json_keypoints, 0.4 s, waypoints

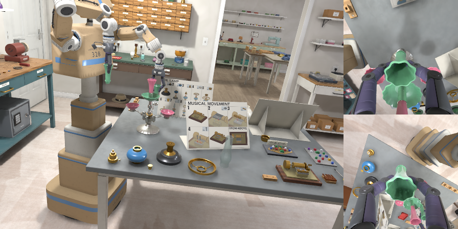R 303 -278 432, 0 0 -100, -64 77 0, 23, tips 0 -20 146, 0 20 146. L 473 91 261, -2 1 -100, 100 0 -2, 22, tips 0 19 146, 0 -19 146. Base. Camera 1012 -1571 766, -23 90 -36, 95 28 10
{"right": {"points": [303.1, -277.2, 552.2, 316.4, -294.5, 432.2, 289.0, -261.1, 432.2], "thumb": [0.0, -19.8, 145.5], "index": [0.0, 20.0, 145.8]}, "left": {"points": [475.6, 89.5, 380.7, 493.8, 91.2, 260.3, 452.0, 91.0, 261.2], "thumb": [0.0, 19.1, 145.6], "index": [0.0, -19.2, 146.0]}, "base": [0.0, 0.0, 0.000]}

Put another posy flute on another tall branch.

{"right": {"points": [303.4, -277.3, 552.4, 311.8, -288.6, 432.4, 293.9, -266.8, 432.4], "thumb": [0.0, -4.1, 139.5], "index": [0.0, -1.4, 137.6]}, "left": {"points": [475.5, 85.4, 377.9, 487.0, 86.9, 257.7, 460.0, 86.7, 258.2], "thumb": [0.0, 3.8, 139.2], "index": [0.0, 4.5, 135.3]}, "base": [0.1, -0.1, 0.000]}
